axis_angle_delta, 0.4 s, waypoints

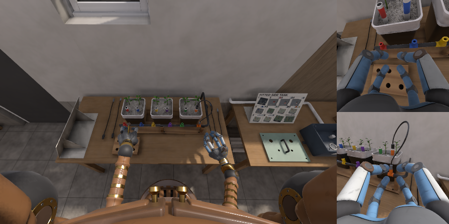R 500 -293 188, 95 32 0, 24 -70 -68, 37, tips 0 -28 179, 28 0 179, 0 28 179, -28 0 179. L 533 285 173, 72 19 -66, 52 -78 34, 40, tips 0 30 179, 30 0 179, 0 -30 179, -31 0 179. Base. Head 0 57. Camera 100 -1 1116, 54 0 -84, 0 -100 0

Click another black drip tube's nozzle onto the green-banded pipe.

right position: -0.2 -0.2 0.0; rotation: 0.31 -0.95 0.07 0.4; gripper: 3.6; index: 0.0 0.0 0.0; middle: 0.0 0.0 0.0; ring: 0.0 0.0 0.0
left position: 2.0 10.0 -3.0; rotation: -0.04 0.96 0.28 17.7; gripper: 4.2; thumb: 0.0 0.0 0.0; index: 0.0 0.0 0.0; middle: 0.0 -0.1 0.0; ring: 0.0 0.0 0.0
base: 0.0 0.0 0.0
